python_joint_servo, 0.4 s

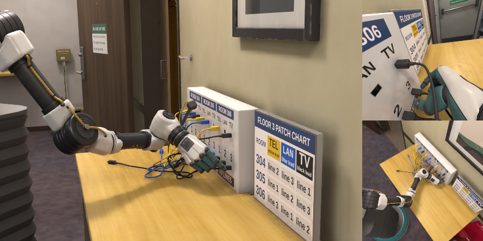R joints 13 28 66 -32 -81 156, 414 -630 72, 47 -58 -66, -77 -64 0, 15, tips 15 25 125, 15 68 125, 7 43 74, -10 40 65, -22 40 58. Torso joints 444. Base. Camera -888 -1274 496, 84 50 -19, 51 -86 -2
arm.servo_j([0.225, 0.489, 1.160, -0.553, -1.420, 2.726])
arm.gripper.move(0.015)
arm.move_thumb(0.015, 0.025, 0.125)
arm.move_index(0.015, 0.068, 0.125)
arm.move_middle(0.007, 0.043, 0.074)
arm.move_ring(-0.010, 0.040, 0.065)
arm.move_little(-0.022, 0.040, 0.058)
torso.move(0.444)
base.move(0.000, 0.000, 0.000)

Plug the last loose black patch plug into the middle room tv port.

arm.servo_j([0.070, 0.495, 1.433, -0.527, -1.572, 2.715])
arm.gripper.move(0.016)
arm.move_thumb(0.015, 0.025, 0.124)
arm.move_middle(0.007, 0.043, 0.075)
arm.move_ring(-0.010, 0.040, 0.066)
arm.move_little(-0.021, 0.039, 0.059)
base.move(0.000, 0.000, -0.001)
